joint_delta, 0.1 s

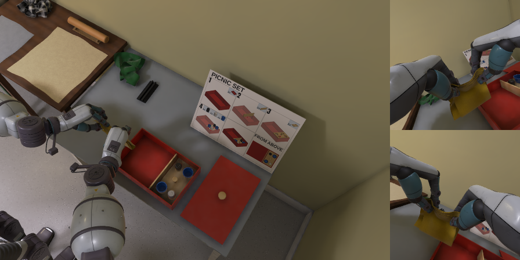R joints 65 80 -87 121 -22 -24 113, 609 -307 209, 45 31 -84, 86 11 50, 0, tips 21 46 154, 25 66 155, 5 61 155. L joints 59 18 -81 112 -10 -70 84, 612 -219 211, 43 -33 -84, -85 16 -50, 0, tips 21 -45 154, 31 -63 155, 6 -62 155. Torso joints 554. Base. Camera 328 -809 1287, 38 23 -90, 55 -84 1

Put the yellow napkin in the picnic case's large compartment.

R526512499438538573484500t503535485i504479491m502489494 L521438507419532521492501t505466486i497522490m500510494 B500500500
